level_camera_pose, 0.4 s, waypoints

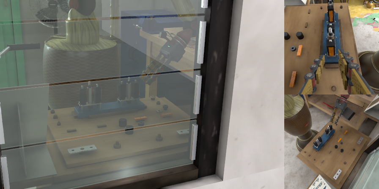R 37 462 1461, -64 71 -29, -41 0 91, 33. Base. Camera 596, 1 34 94, 100 -2 0
R509615615436571471459500591033 B500500500

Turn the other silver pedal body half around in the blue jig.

R501611611471595487460500592033
